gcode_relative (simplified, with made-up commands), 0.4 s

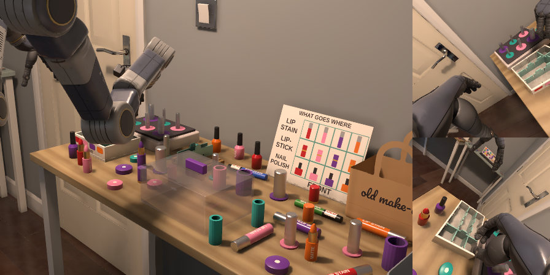R 489 91 117, 2 8 -100, 9 99 8, 12, tips 15 34 124, 24 60 125, 6 61 125, -10 41 63, -22 40 58. L 382 379 192, 0 0 -100, -100 0 0, 96, tips 15 12 123, 21 -106 124, 4 -106 125, -13 -107 122, -28 -104 102. Base. Camera -341 -1016 539, 68 65 -33, 70 -72 2

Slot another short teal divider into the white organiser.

T1 G91 G1 X47.2 Y-82.6 Z6.3 A-2.3 B-0.2 C2.3 S11.9
T1 M100 (ring) 0.1 0.1 2.7
T2 G91 G1 X0.3 Y-0.2 Z0.0
